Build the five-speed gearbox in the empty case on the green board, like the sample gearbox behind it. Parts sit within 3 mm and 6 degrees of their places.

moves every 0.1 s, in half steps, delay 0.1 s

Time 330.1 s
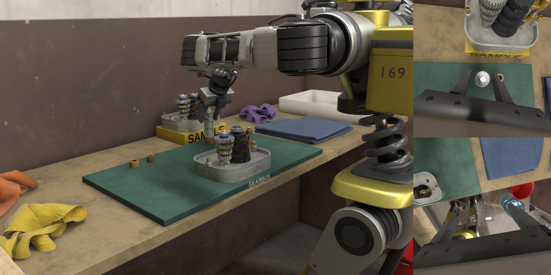C517 R590526558500600500572500570110e656498574 L498583580473587542584500554047e495519489

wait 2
L500500500500500500460
L500500500500500500460
L500500500500500500460
L500500500500500500490
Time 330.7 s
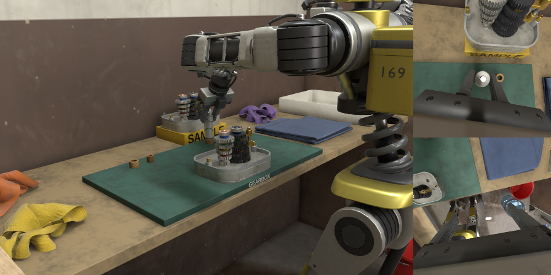C517 R590526558500600500572500570110e656498574 L498583580473587542584500554031e495519489

L500490500500500500490
L500474500500500500490
L501454496
L504446489
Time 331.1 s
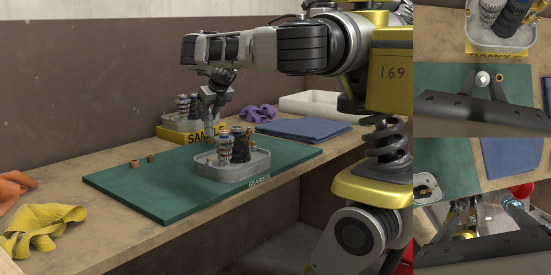C517 R590526559500600500572500570110e656498574 L498581580473587542584500554031e495518488

L513448471
L523456445
L530464421e455462451
L534474410e456464447
